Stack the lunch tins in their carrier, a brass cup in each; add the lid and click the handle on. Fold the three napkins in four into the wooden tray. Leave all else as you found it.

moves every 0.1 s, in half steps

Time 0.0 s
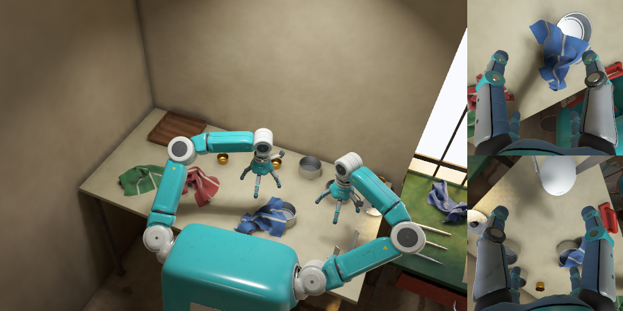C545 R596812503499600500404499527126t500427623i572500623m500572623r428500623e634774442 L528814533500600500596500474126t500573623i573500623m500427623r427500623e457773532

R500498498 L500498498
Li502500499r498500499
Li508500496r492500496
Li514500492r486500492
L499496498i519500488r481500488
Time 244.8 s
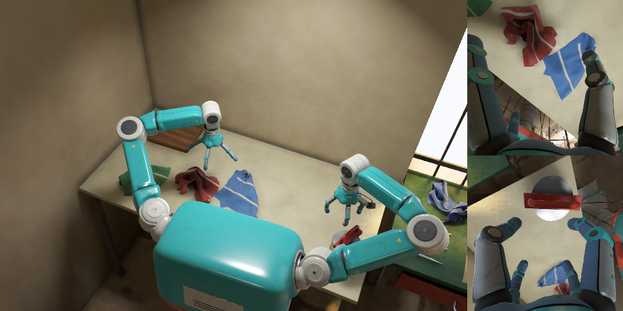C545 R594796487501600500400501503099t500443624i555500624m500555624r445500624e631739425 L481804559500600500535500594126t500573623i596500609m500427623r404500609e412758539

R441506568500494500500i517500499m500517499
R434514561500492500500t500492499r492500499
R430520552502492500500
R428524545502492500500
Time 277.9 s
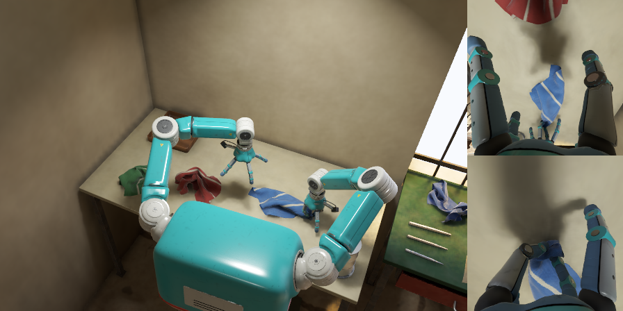C545 R582857526500600501400500492000t500499622i575500622m500511621r425500622e615757479 L514821554500600500458500591126t500573623i594500610m500427623r404500608e443763545

L552510481500486500500
L539508484500488500500
L525504489500492500500
L512500494
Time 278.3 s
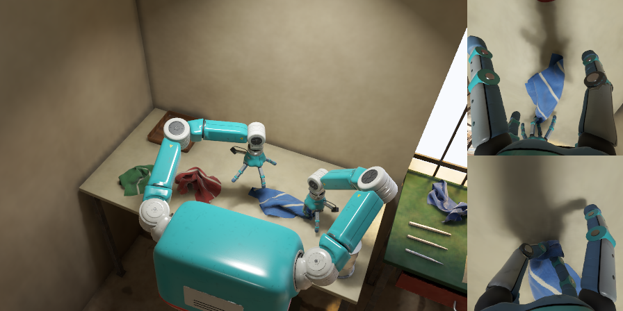C545 R582857526500600501400500492000t500499622i575500622m500511621r425500622e615757479 L523823551500600500451500587126t500573623i594500610m500427623r404500608e452764545

hold
hold
L501500496500508498500t500496500i502500498m500505501
L504504493500514498500t500488500m500513501
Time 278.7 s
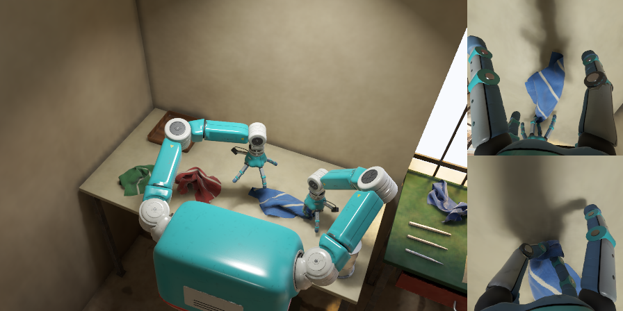C545 R582857526500600501400500492000t500499622i575500622m500511621r425500622e615757479 L524823551500600500452500588126t500572624i594500610m500428623r404500608e452765545

L506506491500522500500m500512500
L511508490500528500500t500490499m500510499
L513510489502532500500t500493499m500510499
L511510486502534500500t500494500m500511500
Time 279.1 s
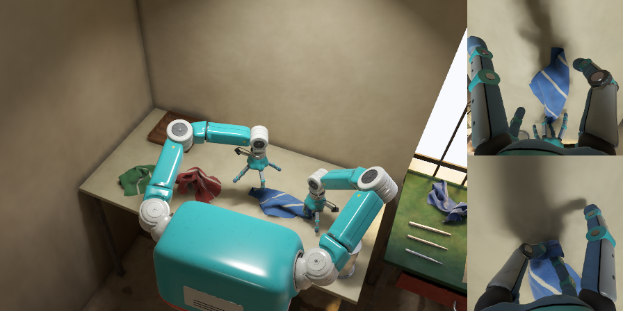C545 R582857526500600501400500492000t500499622i575500622m500511621r425500622e615757479 L526826549500600500471500596102t500558623i594500611m500443623r404500608e454767545

L511510486500536500500t500495500m500512500
L511512486500536500500t500494500m500512500
L511514486500536500500t500493500m500512500
L511512486500534500500t500492500m500512500
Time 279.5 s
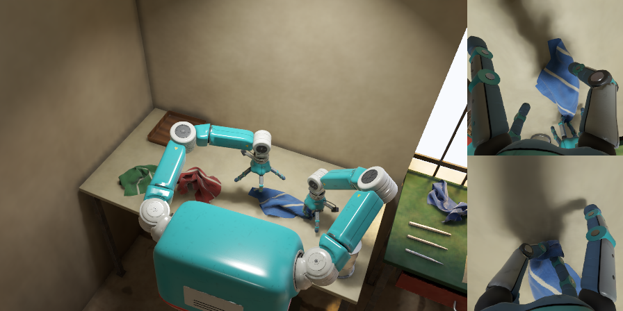C545 R582857526500600501400500492000t500499622i575500622m500511621r425500622e615757479 L528829547500600500498500600081t500551623i594500611m500457623r404500608e457769545

L513510487500534498500t500492500m500512500
L513510487500536498500t500492500m500512500
L511512486500536500500t500491500m500505500
L511512488500534500500t500488500m500505500
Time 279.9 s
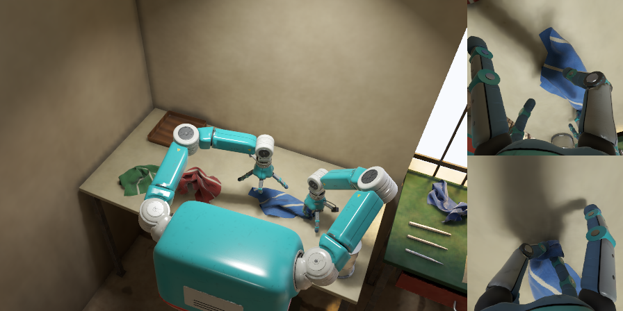C545 R582857526500600501400500492000t500499622i575500622m500511621r425500622e615757479 L531832544500600500524500597058t500541623i594500611m500469623r404500608e459772545

L511512488500534500500t500488500m500504500
L511510486500536500500t500496500m500502500
L511510486500536500500t500495498i501500499m500512496r502500502
L511512486500534500500t500497500i502500498m500501500r499500500
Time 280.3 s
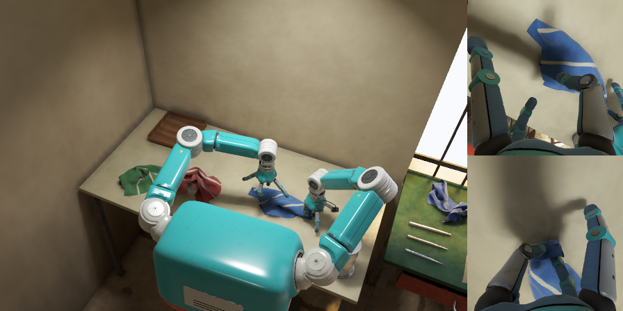C545 R582857526500600501400500492000t500499622i575500622m500511621r425500622e615757479 L534835542500600500549500587044t500531623i594500611m500474623r404500609e462774544

L511512486502534500500t500493498m500508497r501500501
L513512487502536499500t500486495i499500500m500516493r504500503
L513512487500536498500t500499500i503500497m500500501r500500499
L511512488500534500500t500503502i502500498m500492503
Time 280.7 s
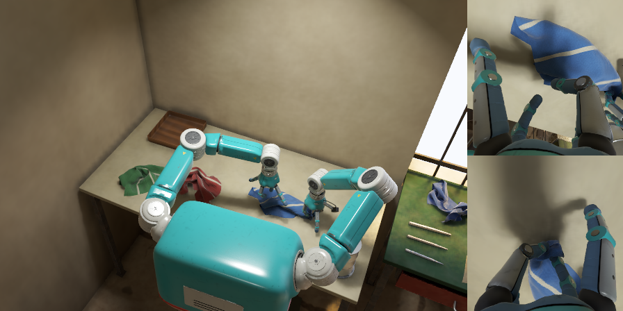C545 R582857526500600501400500492000t500499622i575500622m500511621r425500622e615757479 L537838539500600501571499571022t500520620i591500613m500485619r409500613e465776544

L511510488500534500500i502500498r494500495
L511510486500536500500r494500495
L513510487500536500500r497500497
L513512487500534500500i504500497
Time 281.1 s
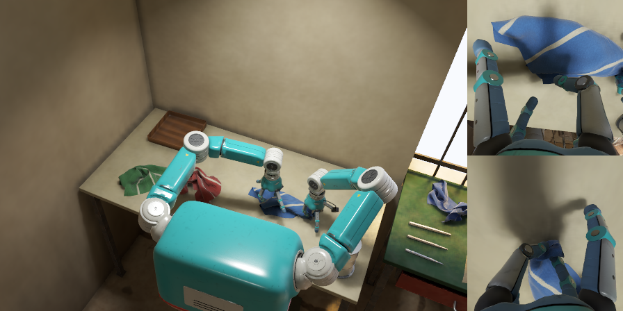C545 R582857526500600501400500492000t500499622i575500622m500511621r425500622e615757479 L539841537500600500587500549039t500526623i590500614m500474623r404500609e468779543

L511512486500534500500r499500499
L511512486500534500500r498500498
L511512488500536498500i503500497r498500498
L511512488500536498500i503500497r497500497
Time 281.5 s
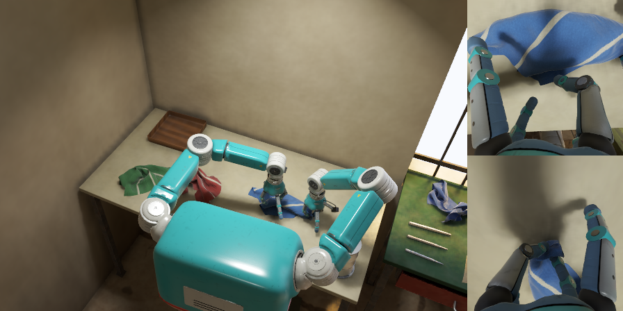C545 R582857526500600501400500492000t500499622i575500622m500511621r425500622e615757479 L542845534500600500597500525039t500526623i594500611m500474623r406500611e471781542

L511510488500532500500i503500497
L511508488500526500500
L506504491500520500500
L503502495500514500500
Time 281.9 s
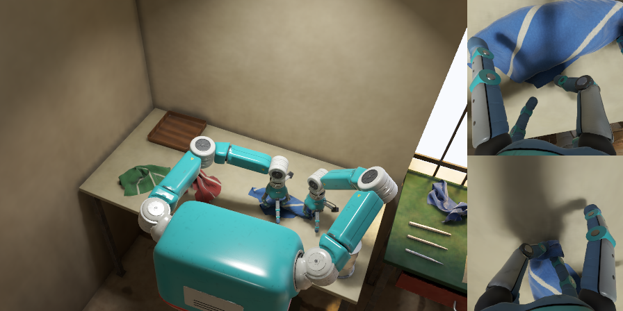C545 R582857526500600501400500492000t500499622i575500622m500511621r425500622e615757479 L544847532500600500600500504039t500526623i593500611m500474623r406500611e473783541

hold
hold
hold
L500504498502500500500i502500498r498500498
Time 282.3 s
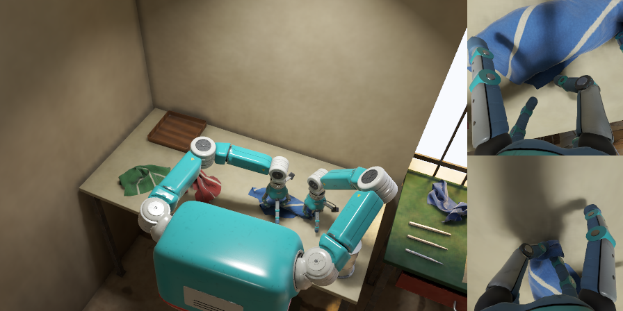C545 R582857526500600501400500492000t500499622i575500622m500511621r425500622e615757479 L544847532500600500600500501039t500526623i593500611m500474623r406500611e473783540

L503510497502502500500
L503518495500504500500
L505524495500506500500i502500498
L505526495i502500498r498500498
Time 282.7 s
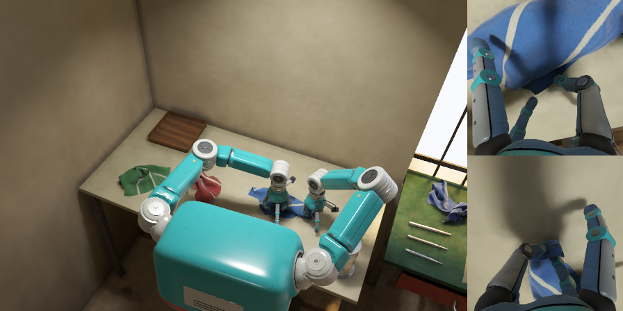C545 R582857526500600501400500492000t500499622i575500622m500511621r425500622e615757479 L545852531500600500600500498039t500526623i592500612m500474623r407500611e475786540

L505526495500504500500
L502528499i502500498
L500528498r498500498
L499518498
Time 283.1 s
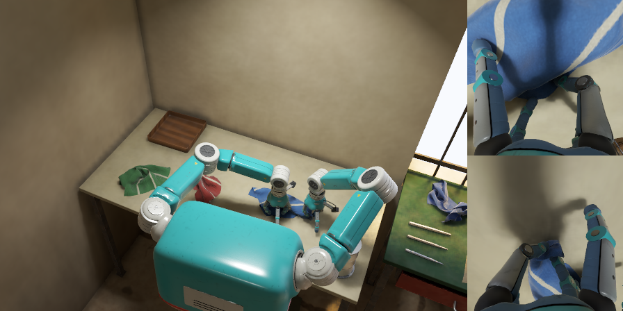C545 R582857526500600501400500492000t500499622i575500622m500511621r425500622e615757479 L546859531500600500600500497039t500526623i590500614m500474623r408500612e476790539

L498510500
Lr496500496
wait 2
L500498498
L500502498
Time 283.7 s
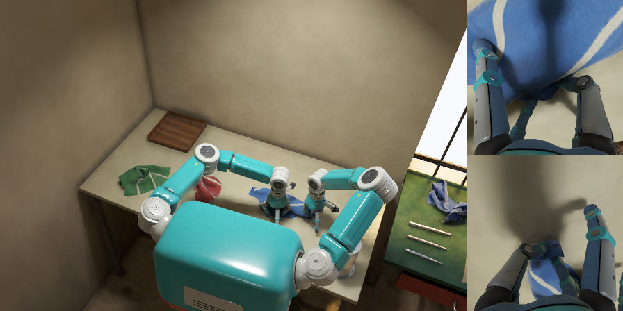C545 R582857526500600501400500492000t500499622i575500622m500511621r425500622e615757479 L546860531500600500600500497039t500526623i590500614m500474623r408500612e476790539

L500504498
L499504498
L498504500
L500504500
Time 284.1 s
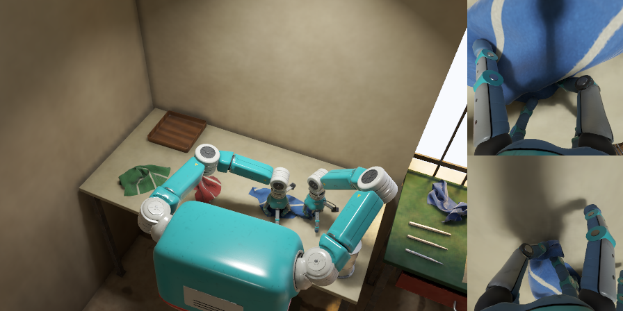C545 R582857526500600501400500492000t500499622i575500622m500511621r425500622e615757479 L546861531500600500600500497039t500526623i590500614m500474622r408500612e476791539

L500504498i506500495m500500501
Lt500496499i505500495m500505499r497500497
Lt500492498i502500498m500511497r499500499
Lt500490496i497500502m500514495r502500502
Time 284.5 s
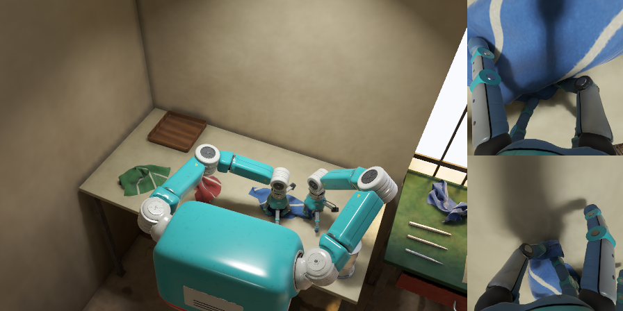C545 R582857526500600501400500492000t500499622i575500622m500511621r425500622e615758479 L546861531500600500600500497031t500523622i592500612m500478621r408500613e476791539

Lt500494498i496500503m500509497r504500503
Lt500498500i497500502m500502500r504500503
Lt500501502m500497503
Lt500502502i502500499m500496503
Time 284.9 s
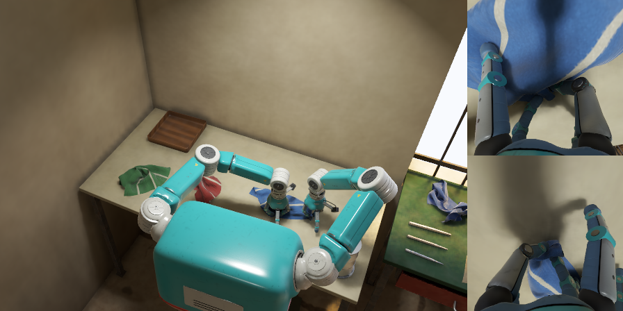C545 R582857526500600501400500492000t500499622i575500622m500511621r425500622e615757479 L546862531500600500600500497019t500517620i585500618m500485619r413500616e476791539

Li505500497r499500499
Li506500495m500497502r497500497
Li506500495r496500497
Lt500495499i503500497m500505499r499500499
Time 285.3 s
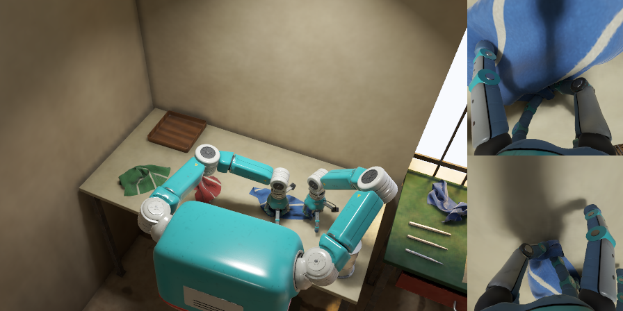C545 R582857526500600501400500492000t500499622i575500622m500511621r425500622e615757479 L546861531500600500600500497020t500518621i589500614m500485620r411500614e476791539

L498502500t500488494i497500502m500515492r503500502
Lt500482490i494500504m500523485
L500502500t500484491m500520486r506500504
L500500498t500489494i494500503m500513492r506500503
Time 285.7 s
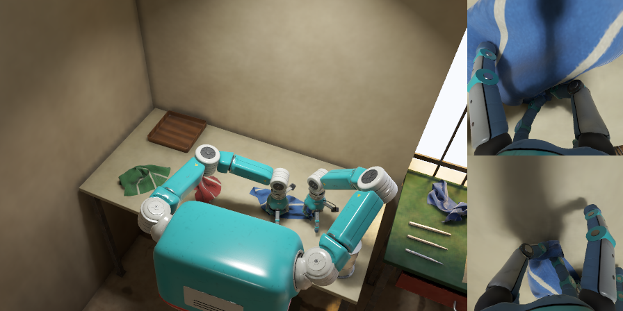C545 R582857526500600501400500492000t500499622i575500622m500511621r425500622e615758479 L546862531500600500600500497000t500508617i586500616m500496615r414500616e476792539

L499502498i494500503r506500503
L499504498t500489494i494500503m500514492r506500503
Lt500486493m500516491r505500503
Lt500485493i496500502
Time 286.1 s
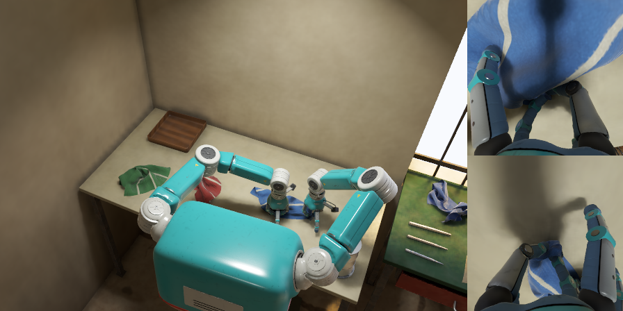C545 R582857526500600501400500492000t500499622i575500622m500511621r425500622e615757479 L546862531500600501600500497000t500509619i581500619m500497616r421500620e476792539

L496506499t500484492m500517490r504500502
L496506499t500484491i497500502m500519488
L496506499t500483490i497500502m500520487
L496506499t500483489m500521485
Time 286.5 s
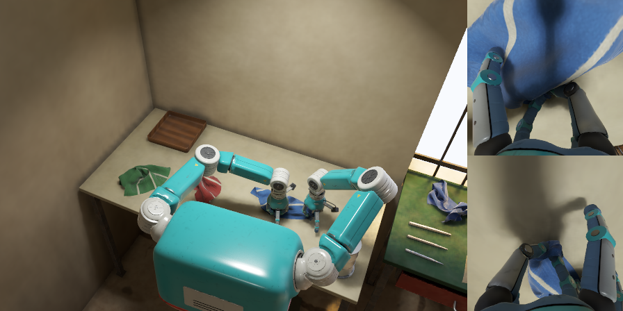C545 R582857526500600501400500492000t500499622i575500622m500511621r425500622e615758479 L546862531501600500600499497000t500507620i578500621m500496618r424500622e476792539

L496504499
Li498500501
Lm500522483
hold
hold
L497502497
hold
L496504499
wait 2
R500488498 L496492499
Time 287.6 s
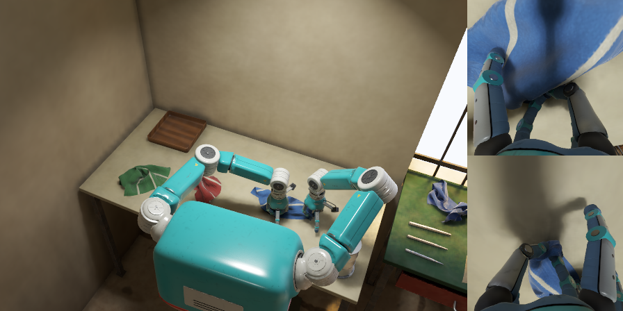C545 R582857526500600501400500492000t500499622i575500622m500511621r425500622e615757479 L546861531500600501600500497000t500507620i577500621m500496619r425500622e476791539

R499478498498502500500 L496480499
R497468497 L496464499
R495460497 L494452499
R493454496500502500500 L492444498500502500500
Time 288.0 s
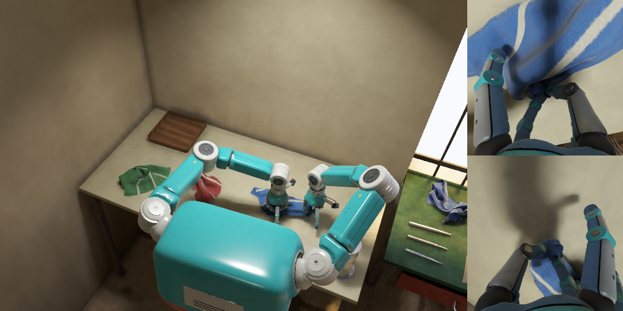C545 R581849526500600500400500493000t500499622i575500622m500511621r425500622e615754478 L545854531500600500600500497000t500507621i576500622m500496619r425500622e475788540

R489452493 L490440498
R483450492500502500500 L484440496500502502500
R479448491500502500500 L479442495500502502500
R474448490500504500500 L475444494500504500500
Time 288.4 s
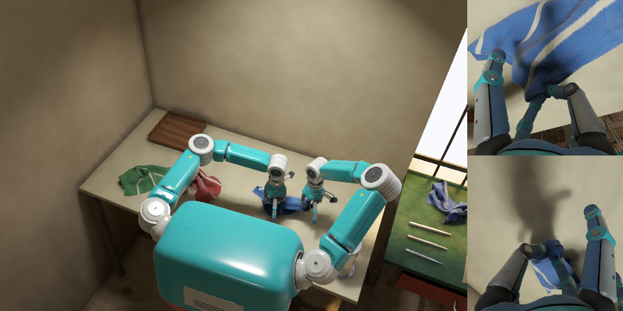C545 R577839524500600500400500495000t500499622i575500622m500511621r425500622e615749474 L542841530500600500600500495000t500507621i576500622m500496619r425500622e472780541

R470450487 L471448493500504500500
R468452486500504500500 L469448493500504500500
R466450486500504500500 L467448492500504500500
R466450486e479468491 L467450492500504500500
